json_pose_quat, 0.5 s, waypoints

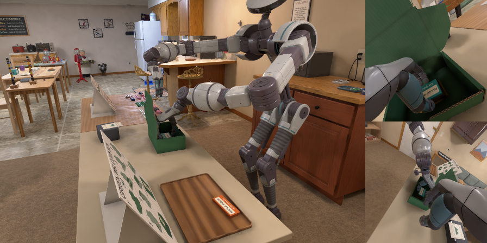R 711 -230 237, 1 0 -100, 16 99 0, 34, tips 22 31 153, 29 86 154, 6 86 155. L 757 9 48, 3 0 -100, -100 6 -3, 55, tips 21 -15 153, 30 -90 155, 6 -91 155. Base. Camera 1126 1207 586, -35 -87 -35, -93 38 -2
{"right": {"position": [0.711, -0.230, 0.237], "rotation": [0.003, 0.081, 0.997, 0.000], "gripper": 0.034, "thumb": [0.022, 0.031, 0.153], "index": [0.029, 0.086, 0.154], "middle": [0.006, 0.086, 0.155]}, "left": {"position": [0.757, 0.009, 0.048], "rotation": [0.012, -0.684, 0.729, -0.011], "gripper": 0.055, "thumb": [0.021, -0.015, 0.153], "index": [0.030, -0.090, 0.155], "middle": [0.006, -0.091, 0.155]}, "base": [0.000, 0.000, 0.000]}

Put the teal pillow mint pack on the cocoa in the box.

{"right": {"thumb": [0.022, 0.031, 0.154], "middle": [0.006, 0.086, 0.154]}, "left": {"position": [0.756, 0.009, 0.093], "gripper": 0.059, "thumb": [0.021, -0.018, 0.153], "index": [0.030, -0.097, 0.155], "middle": [0.006, -0.097, 0.154]}}
